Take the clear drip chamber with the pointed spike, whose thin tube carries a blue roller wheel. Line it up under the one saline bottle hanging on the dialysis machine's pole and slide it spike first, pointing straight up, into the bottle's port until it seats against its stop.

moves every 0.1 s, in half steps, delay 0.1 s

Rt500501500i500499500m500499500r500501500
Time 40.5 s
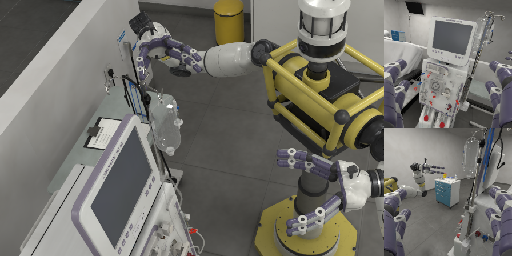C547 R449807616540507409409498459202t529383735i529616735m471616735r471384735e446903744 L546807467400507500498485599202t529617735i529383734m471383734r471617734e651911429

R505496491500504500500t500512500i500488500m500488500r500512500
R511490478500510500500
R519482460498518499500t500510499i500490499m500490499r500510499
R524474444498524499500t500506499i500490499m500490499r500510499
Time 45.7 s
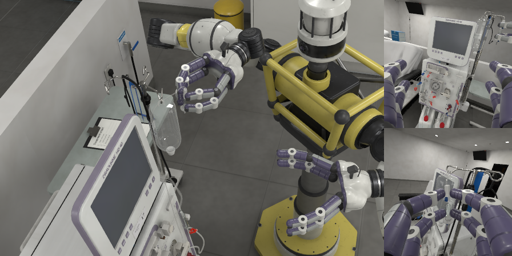C547 R471766537431504427428478566008t529483734i529516734m471517734r471483734e439798668 L546807467400507500499485599202t529617735i529383734m471383734r471617734e651911429

R486458536533500519500
R483458536533498519500
R481458535530496520500
R478458538530494520500
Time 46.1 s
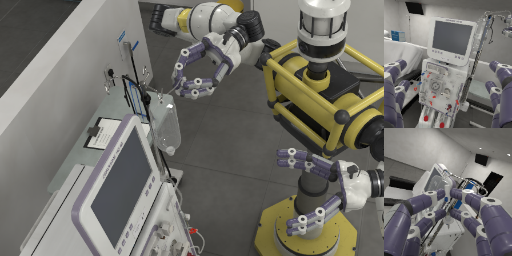C547 R469758544431510429434453558008t529483734i529516734m471517734r471483734e443789677 L546807467400507500499485599202t529617735i529383734m471383734r471617734e651911429

R474462540530494520500
R477462540529494522500
R475464539527496521500
R473464538527496521500
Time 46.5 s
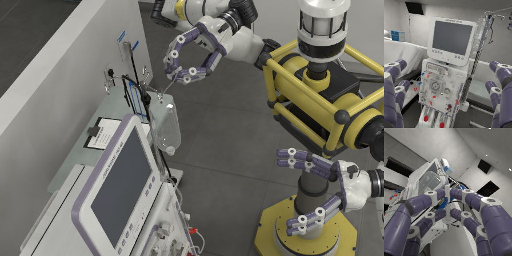C547 R464750552432515429440432542008t529483734i529516734m471517734r471483734e445785688 L546807467400507500499485599202t529617735i529383734m471383734r471617734e651911429

R471468537529494522500
R469470533529494522500
R464472530528494519500
R459474527528494519500
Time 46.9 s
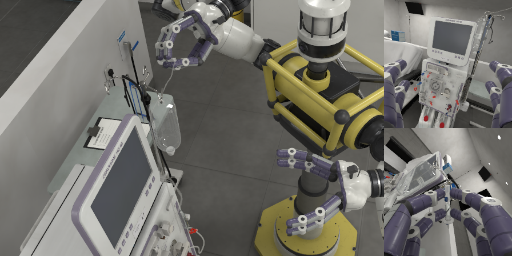C547 R457744559432520429451416524008t529483734i529516734m471517734r471483734e446782697 L546807467400507500499485599202t529617735i529383734m471383734r471617734e651911429

R455474525527492521500
R452476523527492521500
R448476521528492523500
R444476516527492525500
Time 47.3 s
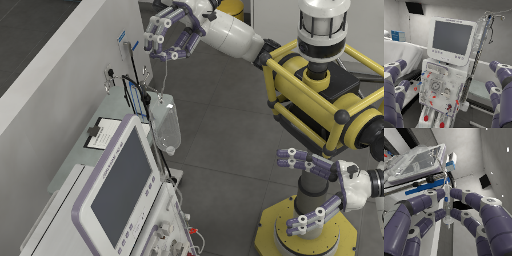C547 R448739564433525430463407502008t529483734i529516734m471517734r471483734e447782703 L546807467400507500499485599202t529617735i529383734m471383734r471617734e651911429

R439476513524492526500
R427476506524492526500
R413476495524490526500
R411480485521492524500
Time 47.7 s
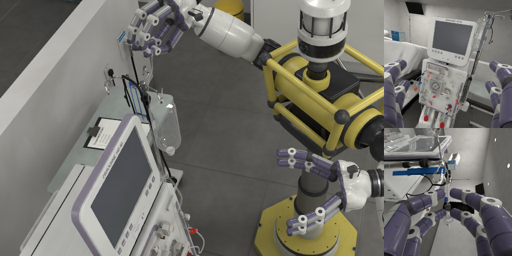C547 R434734566433527431481404481008t529483734i529516734m471517734r471483734e447783707 L546807467400507499498485599202t529617735i529383734m471383734r471617734e651911429

R428486485514494520500
R452490490508498514500
R479496497
hold
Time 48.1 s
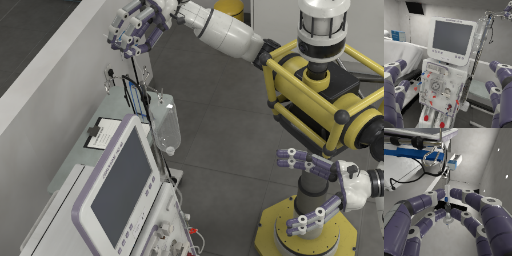C547 R421731564433527431493405470008t529483734i529516734m471517734r471483734e446785706 L545807467400507499498485599202t529617735i529383734m471383734r471617734e651911429

R503500499
hold
R500500500499500502500
R500492493 Lt500489500i500511500m500511500r500489500
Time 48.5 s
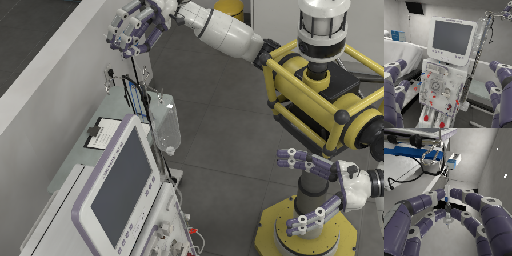C547 R421731564433526431493405471008t529483734i529516734m471517734r471483734e445785706 L546807467400507500498485599202t529617735i529383734m471383734r471617734e651911429

R497476477501498503500 Lt500488500i500512500m500512500r500488500
R497458454502498504500 Lt500490500i500511500m500511500r500489500
R499446432501498505500 Lt500494500i500511500m500511500r500489500
R508442416499500509500 Lt500495500i500511500m500511500r500489500
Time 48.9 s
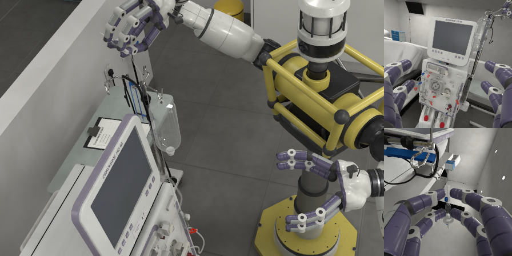C547 R420725558433526430495405470008t529483734i529516734m471517734r471483734e447783702 L545807467400507499498485599181t529604735i529397735m471397735r471603735e651910428

R522448408497500512500 Lt500494500i500511500m500511500r500489500
R539462407497500517500 Lt500493500i500511500m500511500r500489500
R552480408496504519500 Lt500492500i500511500m500511500r500489500
R559492407496506519500 Lt500492500i500511500m500511500r500489500
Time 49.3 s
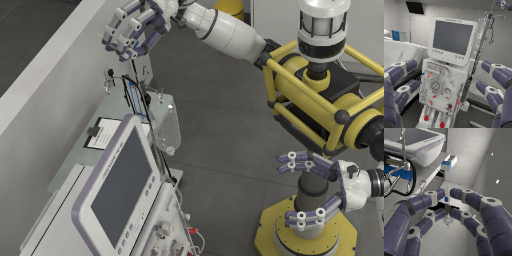C547 R425716539432521430502405469008t529483734i529516734m471517734r471483734e452774685 L546807467400507499498485599157t529595735i529412735m471412735r471588735e651910428

R566496404495508520500 Lt500492500i500511500m500511500r500489500
R568500408498508520500 Lt500491500i500511500m500511500r500489500
R574506414499508521500 Lt500491500i500512500m500512500r500488500
R579516421499508521500 Lt500491500i500505500m500505500r500495500
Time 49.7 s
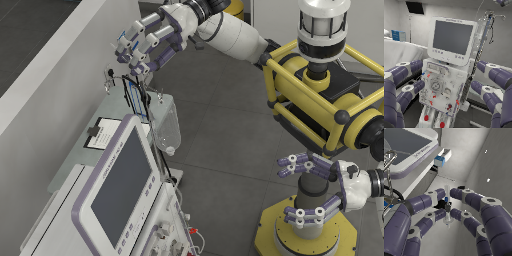C547 R438715520426511434512406470008t529483734i529516734m471517734r471483734e460768670 L545807467400507499498485599132t529583735i529426735m471426735r471574735e651910428

R585530434500510519500 Lt500490500i500504500m500504500r500496500
R591542449503510518500 Lt500490500i500502500m500502500r500498500
R594550463508510518500 Lt500501500i500503500m500503500r500497500
R588560478514510520500 Lt500497499i500511499m500511499r500489499
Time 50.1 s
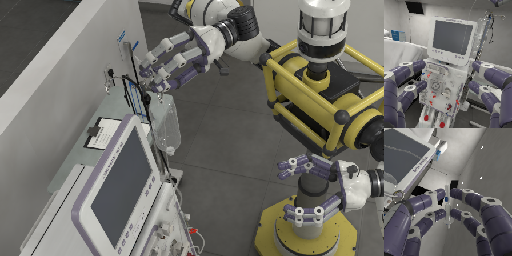C547 R455721508420502440523408467008t529483734i529516734m471517734r471483734e469763657 L546807467400507499498485599114t529571735i529431735m471431735r471569735e651910428

R579572496524508519500 Lt500498500i500502500m500502500r500498500
R571580510529506517500 Lt500490499i500509499m500509499r500491499
R566584518533506519500e521486492 Lt500497500i500495500m500495500r500505500
R560590517534506518500
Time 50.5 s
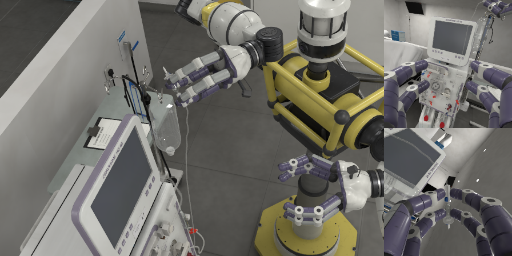C547 R471735508417498444534419452008t529483734i529516734m471517734r471483734e477758652 L546807467400507500499485599101t529566734i529439734m471439734r471561734e651911429

R552592514535506516500
R543596514535506516500
R533598515534506518500
R521606508533506515500e539476493
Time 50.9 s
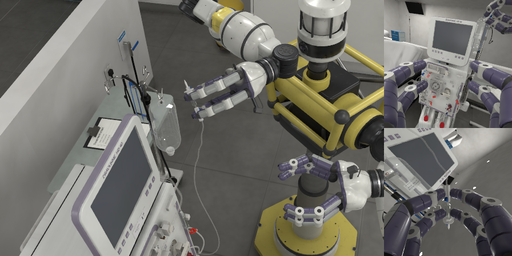C547 R482754511416498446543438435008t529483734i529516734m471517734r471483734e481756651 L546807467400507500499485599109t529567734i529433734m471433734r471567734e651911429

R508612502534508513500e541476489
R502610501532508512500
R497610501531508511500
R494608499529508510500e542486472 L491496504500502500500
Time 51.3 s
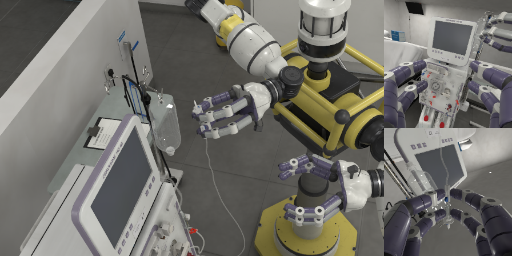C547 R484777512414498449547459422008t529483734i529516734m471517734r471483734e487752648 L546807467400507500498485599109t529567734i529433734m471433734r471567734e651911429

R496610500529508510500e551484470 L477484515497506501500
R499600502527508509500 L460470528496512502500
R493606500526506506500i500480492m500477489 L439460541494516503500
R487608499524506507500e528508456 L421454546492518505500e427464489
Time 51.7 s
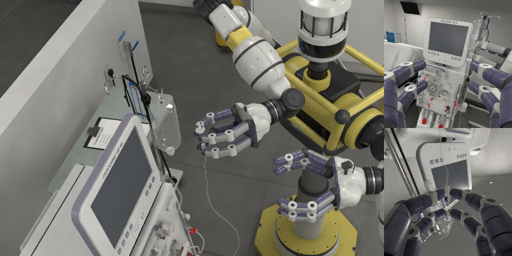C547 R482798513411499454545479413008t529483734i529516734m471517734r471483734e495751641 L540803471400507505504487599109t529567734i529433734m471433734r471567734e648907427

R488606500524506507500e548498459 L419452550491520507500e414470496
R492600502521504508500e542504457 L422454549493520508500e410476503
R486596501517504503500 L422458545495516509500e414482507
R471592502512502500500 L414462547495516509500e411484513
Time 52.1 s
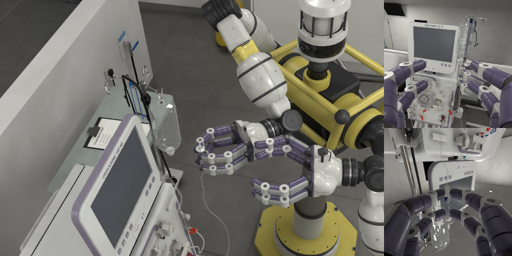C547 R480820513410499457543495410008t529483734i529516734m471517734r471483734e503752631 L524794481402505517516493598109t529567734i529433734m471433734r471567734e632897425

R451572501 L412466546496514507500e415486515
R439552501 L415466545498514508500e412488522
R426534503 L415470545498512508500e419490524
R426518503502500497500 L415476542498510508500e421492528
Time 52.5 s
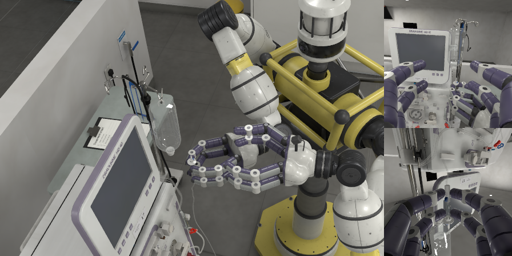C547 R469834513409500458542498409008t529483734i529516734m471517734r471483734e499758625 L506786491404503526526496596109t529567734i529433734m471433734r471567734e614892427

R433508507 L415478542499508506500e423492529
R446500512 L416480541499508506500e429492530
R463498511 L416484541e431492531
R479498508 L415490538500504504500e434494533
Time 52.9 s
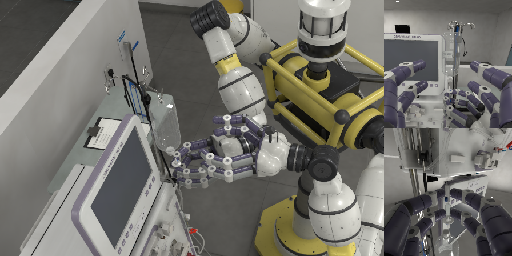C547 R457836514409501458542498409008t529483734i529516734m471517734r471483734e492760629 L488782500405502532532499595109t529567734i529433734m471433734r471567734e599888432

L419492538e439496532
L421496535e444496532
L421498535501500503500e446498533
L421500532t500495500i500505500m500505500r500495500e447498534
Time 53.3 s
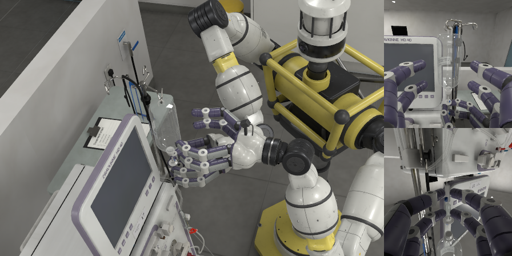C547 R455836515409501458542498409008t529483734i529516734m471517734r471483734e490759631 L472780507406501534534499594109t529567734i529433734m471433734r471567734e586885438

R498500499 L423502529e453498533
L435500524t500495500i500505500m500505500r500495500e459498529
L452500518t500495500i500505500m500505500r500495500
L471500510i500505500m500505500r500495500
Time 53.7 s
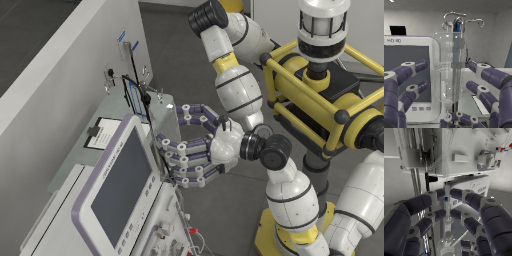C547 R455836515409501458542498409008t529483734i529516734m471517734r471483734e490759631 L457780513406501534534500594099t529562735i529438734m471438734r471562734e576884444

Li500503500m500503500r500497500
Lt500495500i500507500m500507500r500493500
Lt500499500i500500501m500500501r500500501
Lt500495500i500505500m500505500r500495500
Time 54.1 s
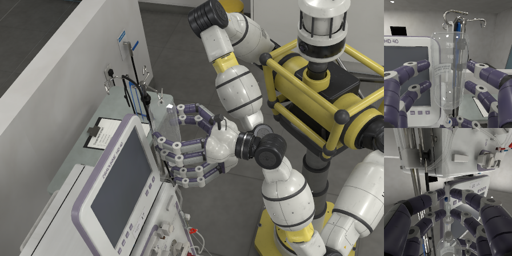C547 R455836515409501458542498409008t529483734i529516734m471517734r471483734e490759631 L455780514406500534534500594087t529557735i529444734m471444734r471556734e574884446

Lt500501500i500505500m500505500r500495500
Lt500501500
Li500505500m500500499r500499500
Lt500497499i500504499m500504499r500496499
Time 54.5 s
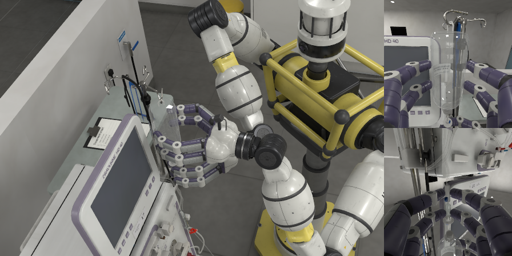C547 R455836515409501458542498409008t529483734i529516734m471517734r471483734e490759631 L455781514406500534534499594083t529557735i529448735m471447735r471554735e574884446

Lt500490499i500512498m500513498r500486498
Lt500484497i500521495m500522496r500477495
Lt500483497i500523495m500524495r500475495
Lt500485497i500523495
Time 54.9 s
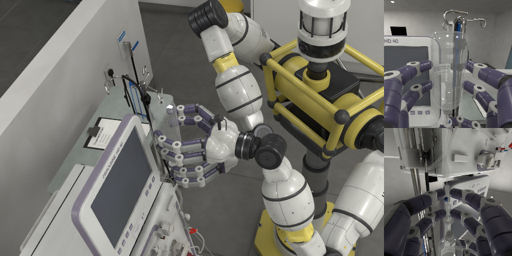C547 R455836515409501458542498409008t529483734i529516734m471517734r471483734e490759631 L455781514406500534534499594077t529553734i529450734m471449734r471552734e574884446

hold
hold
R501494498 Li500521495
R499490497
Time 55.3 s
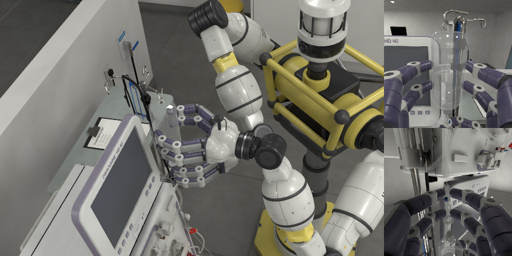C547 R455836515409501458542498409008t529483734i529516734m471517734r471483734e490759631 L455781514406500534534500594076t529553734i529451734m471450734r471551734e574884446

R500486496499500502500
R499488497
R499484497
R498482499
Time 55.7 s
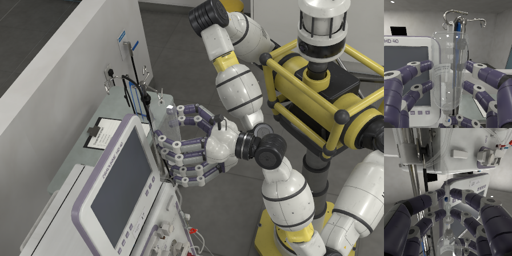C547 R455833514409501458542498409008t529483734i529516734m471517734r471483734e491759632 L455781514406500534534500594076t529553734i529451734m471450734r471551734e574884446

R500478500
R500476500
R500476500
R500478500
